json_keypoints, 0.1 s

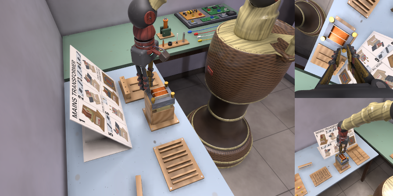R 581 184 184, 1 0 -100, 77 64 0, 21. Base. Camera 669 705 680, -11 -67 -73, -97 22 -6
{"arm": {"points": [579.9, 184.1, 304.0, 565.0, 170.6, 184.0, 596.3, 196.7, 184.1]}, "base": [0.0, 0.0, 0.000]}

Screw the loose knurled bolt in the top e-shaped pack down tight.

{"arm": {"points": [580.0, 183.9, 304.2, 574.0, 164.4, 184.2, 587.4, 203.0, 184.3]}, "base": [0.1, 0.0, 0.000]}
